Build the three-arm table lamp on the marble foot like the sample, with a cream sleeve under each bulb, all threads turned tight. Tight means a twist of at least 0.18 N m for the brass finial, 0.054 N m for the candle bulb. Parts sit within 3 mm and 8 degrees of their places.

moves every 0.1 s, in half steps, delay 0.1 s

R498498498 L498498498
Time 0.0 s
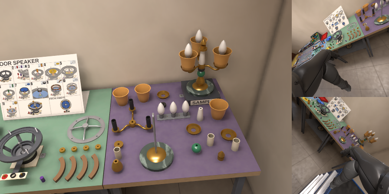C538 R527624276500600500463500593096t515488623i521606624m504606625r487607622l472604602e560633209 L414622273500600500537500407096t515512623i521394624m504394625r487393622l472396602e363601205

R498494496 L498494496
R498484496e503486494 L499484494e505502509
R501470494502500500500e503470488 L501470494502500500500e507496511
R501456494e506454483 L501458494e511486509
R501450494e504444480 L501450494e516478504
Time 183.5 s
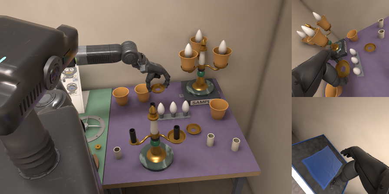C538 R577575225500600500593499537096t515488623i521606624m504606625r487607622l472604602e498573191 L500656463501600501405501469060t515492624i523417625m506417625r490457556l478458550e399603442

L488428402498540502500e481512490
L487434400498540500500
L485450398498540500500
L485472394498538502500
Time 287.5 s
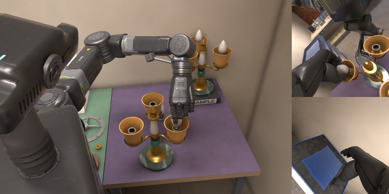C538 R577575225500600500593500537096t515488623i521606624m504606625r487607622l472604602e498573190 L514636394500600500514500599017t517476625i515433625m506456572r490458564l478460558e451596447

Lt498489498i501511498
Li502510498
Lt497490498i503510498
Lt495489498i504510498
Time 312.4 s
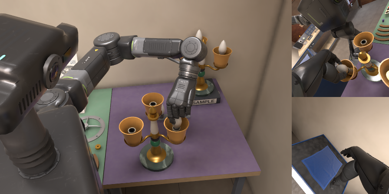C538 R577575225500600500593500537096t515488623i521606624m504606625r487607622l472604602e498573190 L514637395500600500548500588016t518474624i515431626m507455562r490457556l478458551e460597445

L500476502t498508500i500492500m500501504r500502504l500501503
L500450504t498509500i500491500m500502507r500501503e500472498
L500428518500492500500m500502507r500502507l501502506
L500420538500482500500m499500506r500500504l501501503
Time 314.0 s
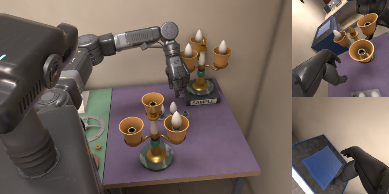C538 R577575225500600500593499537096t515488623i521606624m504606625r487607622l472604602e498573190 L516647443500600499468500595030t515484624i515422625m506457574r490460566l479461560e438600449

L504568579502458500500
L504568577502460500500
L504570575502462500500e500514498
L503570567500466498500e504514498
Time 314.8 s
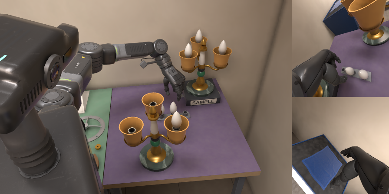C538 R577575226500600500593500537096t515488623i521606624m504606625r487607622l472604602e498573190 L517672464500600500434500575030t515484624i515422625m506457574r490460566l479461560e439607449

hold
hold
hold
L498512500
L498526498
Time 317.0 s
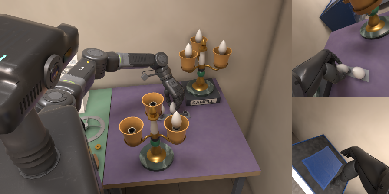C538 R577575225500600500593500537096t515488623i521606624m504606625r487607622l472604602e498573190 L517685464500600500434500575015t515474624i516433625m506457572r490460564l479461558e441613448

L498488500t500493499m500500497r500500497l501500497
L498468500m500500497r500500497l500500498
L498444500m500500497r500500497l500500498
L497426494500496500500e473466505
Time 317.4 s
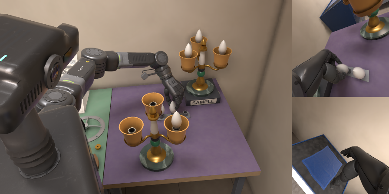C538 R577575226500600500593500537096t515488623i521606624m504606625r487607622l472604602e498573190 L517682464500600500434500575012t515472624i516435625m506457568r490460561l479461555e440610448

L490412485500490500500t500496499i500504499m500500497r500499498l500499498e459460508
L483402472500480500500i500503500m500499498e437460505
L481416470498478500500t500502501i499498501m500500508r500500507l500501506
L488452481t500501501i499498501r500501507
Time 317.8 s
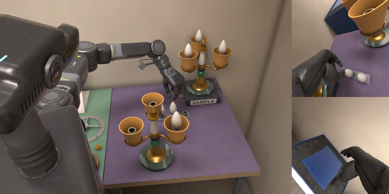C538 R577575226500600500593500537096t515488623i521606624m504606625r487607622l472604602e498573191 L515664460500600500427500568003t515467623i516441624m506456565r490459559l479460553e428603449

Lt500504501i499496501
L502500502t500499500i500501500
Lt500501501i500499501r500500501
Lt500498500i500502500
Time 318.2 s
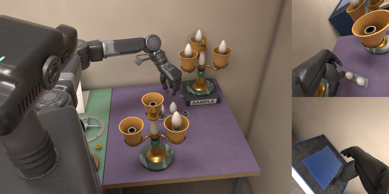C538 R577575225500600500593499537096t515488623i521606624m504606625r487607622l472604602e498573191 L514661458500600500425500566007t515469624i515438625m506457574r490460565l479461559e427603449

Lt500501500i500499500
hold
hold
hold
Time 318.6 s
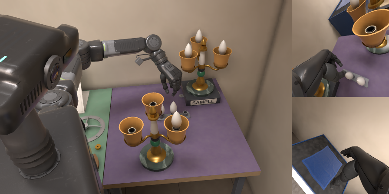C538 R577575225500600500593499537096t515488623i521606624m504606625r487607622l472604602e498573191 L514661458500600499425500566007t515469624i516437625m506457574r490460566l479461559e427603449

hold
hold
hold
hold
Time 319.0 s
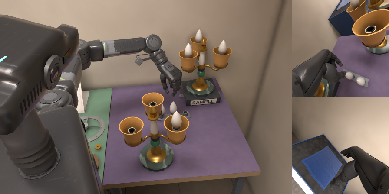C538 R577575226500600500593500537096t515488623i521606624m504606625r487607622l472604602e498573191 L514661459500600499425500566008t515470624i516437625m506456574r490460566l479461559e427603449

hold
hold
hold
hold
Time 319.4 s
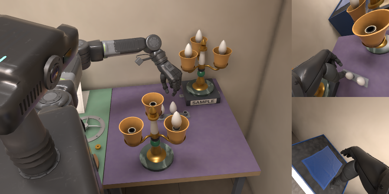C538 R577575225500600500593500537096t515488623i521606624m504606625r487607622l472604602e498573191 L514661459500600499425500566008t515470624i516437625m506456574r490460566l479461559e427603449

L505508509500498500500t500505500i499495500
L512520517500494500500t500510500i499489500
L516536524500492500500t500514500i500486500
L516544524502494500500i500490500
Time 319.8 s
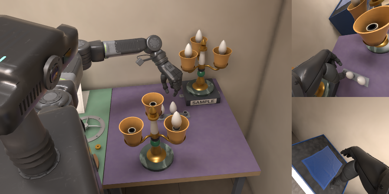C538 R577575225500600500593499537096t515488623i521606624m504606625r487607622l472604602e498573191 L515663461500600499423500564018t515476624i515430625m506456574r490460566l479461559e430604449

L512540517502496500500
L505530509
L500514502
L500504500
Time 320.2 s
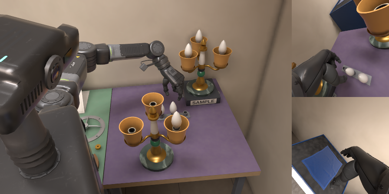C538 R577575226500600500593500537096t515488623i521606624m504606625r487607622l472604602e498573191 L517671464500600500422500562030t515484624i515423625m506456574r490460566l479461559e433606449

L500498500
hold
hold
L500512502
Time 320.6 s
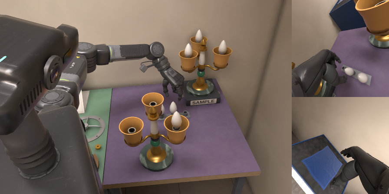C538 R577575225500600500593500537096t515488623i521606624m504606625r487607622l472604602e498573191 L517671464500600500422500562030t515485624i515423625m506456574r490460566l479461559e433606449

L498526502
L498542500
L498546500
L500546500
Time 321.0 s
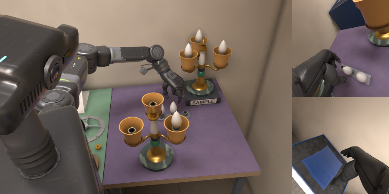C538 R577575225500600500593500537096t515488623i521606624m504606625r487607622l472604602e498573191 L517677464500600500422500562030t515485624i515423625m506456574r490460566l479461559e434609449

L500540500
L500528500
L500518500
hold
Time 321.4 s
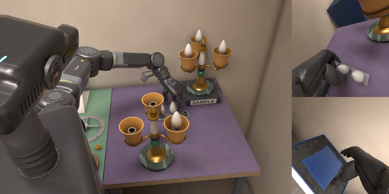C538 R577575226500600500593500537096t515488623i521606624m504606625r487607622l472604602e498573191 L517684464500600500422500562030t515485624i515423625m506456574r490460566l479461559e436611449

hold
L500500500
hold
hold
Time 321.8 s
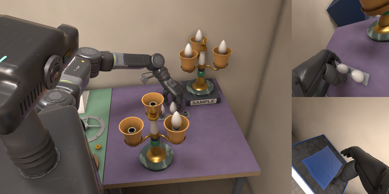C538 R577575226500600500593500537096t515488623i521606624m504606625r487607622l472604602e498573191 L517685464500600500422500562030t515485624i515423625m506456574r490460566l479461559e436611449

hold
Lt500494500i500505500
Lt500489500i500511500
Lt500488500i500512500
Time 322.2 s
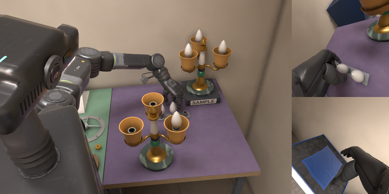C538 R577575226500600500593500537096t515488623i521606624m504606625r487607622l472604602e498573191 L517685464500600500422500562023t515479624i515427625m506457574r490460566l479461559e436611449

Lt500490500i500507500
Lt500498500i500505500
Li500504499r500500499
Lt500497499i501508498m500500497r500500497l501499498
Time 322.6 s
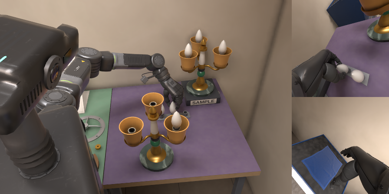C538 R577575225500600500593500537096t515488623i521606624m504606625r487607622l472604602e498573191 L517685464500600500422500562015t515475624i515433626m506457574r490460566l479461559e436611449

Lt501495499
Lt501492498i501508498m500500497r500500497l501500497
Lm500500497r500500497l500500498
L498488500m500500497l500500498
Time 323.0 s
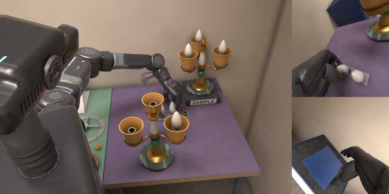C538 R577575226500600500593500537096t515488623i521606624m504606625r487607622l472604602e498573191 L517685464500600500422500562014t515474624i515435625m506456570r491460562l479461556e436611449

L498468500m500500497r500500497l500500498
L498444498e487474505
L496424496500496500500m500500497r499499498l500499498e475466503
L492412485500492500500
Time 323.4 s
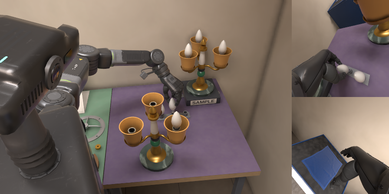C538 R577575226500600500593500537096t515488623i521606624m504606625r487607622l472604602e498573191 L516676463500600500421500562014t515474624i515435625m507456567r490460559l479460554e433607449

L483402472498486500500
L478398461498480500500m500499498r500499499l500499499
L474394459500476500500
L472394457500476500500
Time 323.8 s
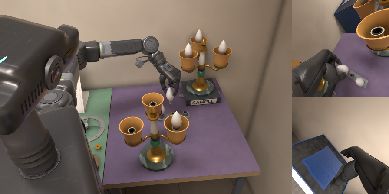C538 R577575226500600500593500537096t515488623i521606624m504606625r487607622l472604602e498573191 L512656457500600500414500551014t515474624i515435625m507456564r490459558l478459553e420602448

L472396457500478500500
L475396455498478502500
L475396455498476502500
L471402451498474502500
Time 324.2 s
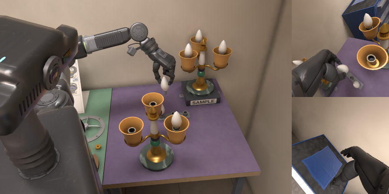C538 R577575225500600500593500537096t515488623i521606624m504606625r487607622l472604602e498573191 L507635448500600500407500537014t515474624i515435625m507455564r490459558l478459553e411599446

L464414442500474500500
L457438429500476500500
L452468420498478500500
L457496429498482502500
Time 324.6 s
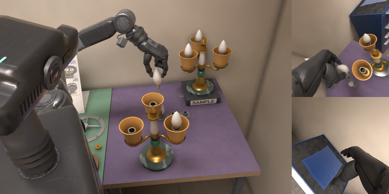C538 R577575225500600500593500537096t515488623i521606624m504606625r487607622l472604602e498573191 L498622434501600501402501520014t515474624i515435625m507455564r490459558l478459553e402600444

L471516453498488502500
L488520479
L499514494
hold
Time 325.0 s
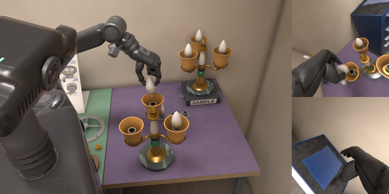C538 R577575225500600500593499537096t515488623i521606624m504606625r487607622l472604602e498573191 L494625427500600500401500515014t515474624i515435625m507455564r490459558l478459553e398600442

hold
L502498502
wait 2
L504500502
hold
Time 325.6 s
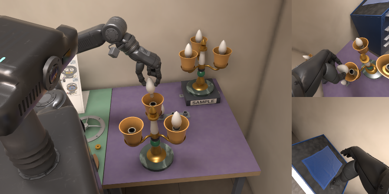C538 R577575225500600500593499537096t515488623i521606624m504606625r487607622l472604602e498573191 L494625427500600500401500515014t515474624i515435625m507455564r490459558l478459553e398600442

L504500502
L502500502500498500500
hold
hold
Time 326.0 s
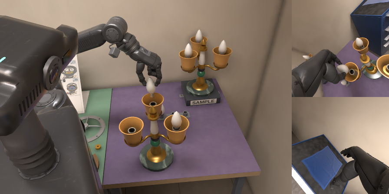C538 R577575225500600500593499537096t515488623i521606624m504606625r487607622l472604602e498573191 L494625427500600500401500515014t515474624i515435625m507455564r490459558l478459553e398600442

L504514500
L504528500
L504536500
L502532502
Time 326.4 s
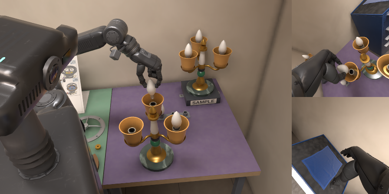C538 R577575225500600500593499537096t515488623i521606624m504606625r487607622l472604602e498573191 L495628427500600500401500514014t515474624i515435625m507455564r490459558l478459553e397600441

L502526502
Re500498500 L502518500e498508500
L502512500
L504508500
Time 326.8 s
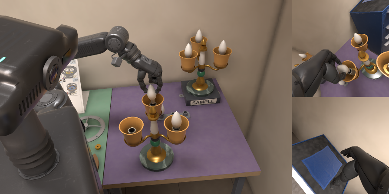C538 R577575225500600500593499537096t515488623i521606624m504606625r487607622l472604602e498573191 L495633427500600500401500515014t515474624i515435625m507455564r490459558l478459553e396601441

L502510500
L502508500
L502504500
hold
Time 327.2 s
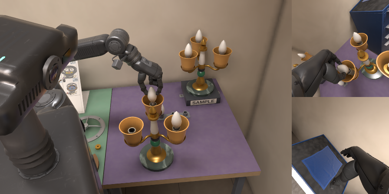C538 R577575225500600500593499537096t515488623i521606624m504606625r487607622l472604602e498573191 L495635427500600500401500514014t515474624i515434625m507455564r490459558l478459553e396601441

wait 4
L502502500
hold
hold
Li501507499m500500501r500500501
Lt500501500i500499500m500500502r500500502l500500501
Lt500505500i500495500m500500503l500501502
Lr500501502l500501502
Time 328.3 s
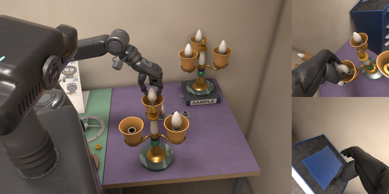C538 R577575225500600500593499537096t515488623i521606624m504606625r487607622l472604602e498573191 L495635427500600500401500514017t515476624i515432625m507456566r490459560l478459554e396601441

Lm500500502r500501502l501500502
Lm500500502r500500502
Lm500500502r500500502l500500502
Lt500498500i500503500
Lt501493499i501507499m500500501r500500501
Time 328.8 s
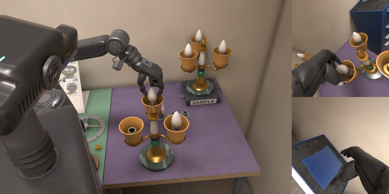C538 R577575225500600500593499537096t515488623i521606624m504606625r487607622l472604602e498573191 L495635427500600500401500515021t515479624i515430625m507456569r490459563l478459556e396601441

Lt501489498i501511498m500500501r500500501
Lt498489498i501511498l501500501
Li502510498m500500501r500500501
Lt497491499i503509498
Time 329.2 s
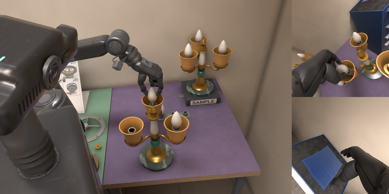C538 R577575225500600500593499537096t515488623i521606624m504606625r487607622l472604602e498573191 L495635427500600500401500514014t514474624i515434625m507456570r490459564l479459557e396601441

Lt496490499i504510498
Lt496489499i505510498m500500501
L502500502t496488498i505511497
Lt496487498i504512497
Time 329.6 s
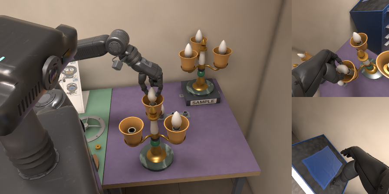C538 R577575225500600500593499537096t515488623i521606624m504606625r487607622l472604602e498573191 L495635427500600500401500514012t507473624i522436626m507456571r490459564l479459558e396601441

Lt498487498i503512497
Lt499487499i501512498
Lt497496500i503503500r500500501
Lt497499500i504500500
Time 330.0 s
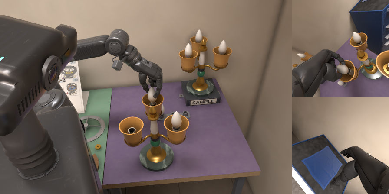C538 R577575225501600500593499537096t515488623i521606624m504606625r487607622l472604602e498573191 L495635427500600500401500514005t499469624i529441626m507456571r490459564l479459558e396601441

Lt496501500i504497500
Lt499502500i502496500
Lt505506500i496493500
Lt512508500i488492500
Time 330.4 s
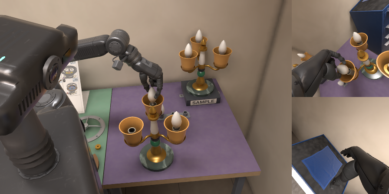C538 R577575225500600500593499537096t515488623i521606624m504606625r487607622l472604602e498573191 L495635427500600500401500514010t498471624i531437625m507456571r490459565l479459558e396601441

Lt516508500i485493500
Lt512503500i488498500
Lt507497499i494504499
Lt503491498i499509498
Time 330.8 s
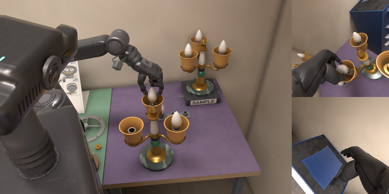C538 R577575225500600500593499537096t515488623i521606624m504606625r487607622l472604602e498573191 L495635427500600500401500514018t514477624i515432625m507456571r490459565l479459558e396601441

Lt502489498i501511498
Lt499491499
Lt498491499i502510498
Lt496491499i503510498
Lt496490498i505511497
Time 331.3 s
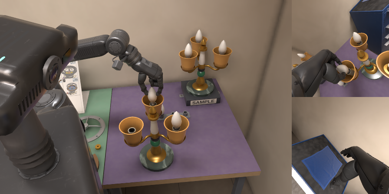C538 R577575225500600500593499537096t515488623i521606624m504606625r487607622l472604602e498573191 L495635427500600500401500514014t513474624i516434625m507456571r490459565l479459558e396601441

Lt495489498i505511497
Lt496488498i505512497
Lt497487499i504512498
Lt498487499i502512498
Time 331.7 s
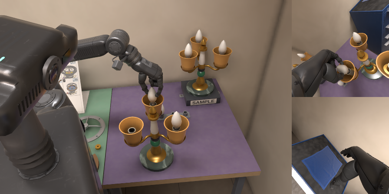C538 R577575225500600500593499537096t515488623i521606624m504606625r487607622l472604602e498573191 L495635427500600500401500514010t505471624i525437625m507456571r490459565l479459558e396601441

Lt500488499i500512498
Lt497498500i503502500
Lt495501500i504499500
Lt496503500i503497500
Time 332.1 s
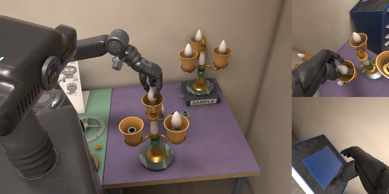C538 R577575225500600500593499537096t515488623i521606624m504606625r487607622l472604602e498573191 L495635427500600500401500514005t499468624i530441626m507456571r490459565l479459558e396601441

L502502502t501505499i498494499
Lt509508500i491492500
Lt515508500i486492500
Lt515506500i487495500
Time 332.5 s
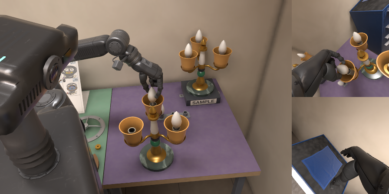C538 R577575225500600500593499537096t515488623i521606624m504606625r487607622l472604602e498573191 L495635427500600500401500514015t503474624i526433626m507456571r490459565l479459558e396601441

Lt510500499i492501499
Lt504493499i497507499
Lt502489498i500511498
Lt499490498i501511498
